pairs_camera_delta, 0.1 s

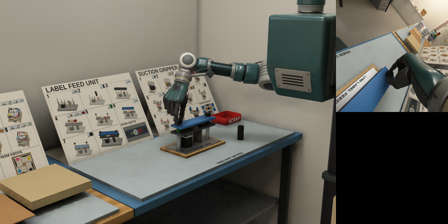R 39 30 1661, -1 97 26, -44 23 -87, 10, tips 16 29 124, 15 65 126, 7 45 62, -10 43 56, -22 41 51. Base. Camera 597, 0 -97 -26

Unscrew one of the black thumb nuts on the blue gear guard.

position x=+1 y=-1 z=+0 rotation rx=+0.3 ry=+13.3 rz=+3.5 grip=+1 thumb thumb_x=+0 thumb_y=-1 thumb_z=+0 index index_x=+0 index_y=+1 index_z=+0 middle middle_x=+0 middle_y=+0 middle_z=+0 ring ring_x=+0 ring_y=-1 ring_z=+0 little little_x=+1 little_y=+0 little_z=+1 | base forward=+0 left=+0 turn_left=+0.0
